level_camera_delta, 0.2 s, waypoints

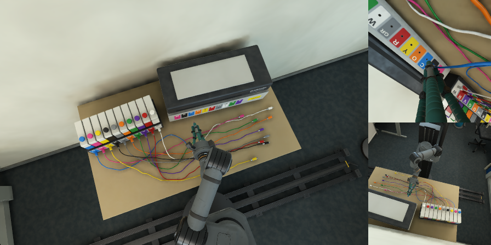R 56 1215 315, -19 45 87, 9 89 -44, 15. Base. Camera 1303, -1 96 27, 100 1 0

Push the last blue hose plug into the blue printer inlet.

R494511517500491500485 B500500500
